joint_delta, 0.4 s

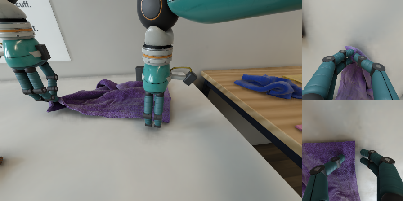R joints 84 22 -79 80 80 -80 -103, 447 28 840, 0 0 -100, -100 5 0, 37, tips 0 -27 145, 12 26 147, -12 27 147. L joints 89 75 -98 101 -85 65 56, 450 326 879, 0 1 -100, 97 24 0, 0, tips 0 10 146, 12 -5 146, -12 -6 148. Torso joints 486. Base. Head 7 34. Camera 196 10 1061, 82 10 -56, 12 -99 0

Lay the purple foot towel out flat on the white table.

R496497497496496504499501t500499501i500500501m500500500 Lt500474485i500518491m500522488 B500500500 E499500
